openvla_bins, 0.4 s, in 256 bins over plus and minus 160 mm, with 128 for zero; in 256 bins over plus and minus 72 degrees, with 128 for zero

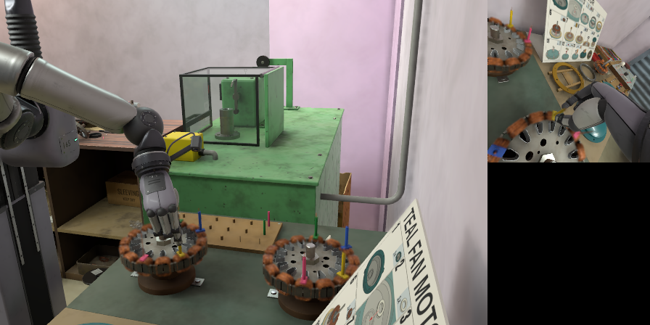R -113 126 713, 21 91 37, 16 34 -93, 6, tips 13 25 105, 14 50 105, 5 37 61, -8 34 54. Base. Camera 449, -3 -95 -31

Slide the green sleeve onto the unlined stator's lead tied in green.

146 93 145 127 128 127 41 128 130 128 128 128 128 128 128 129 128 128 128 128 128 128
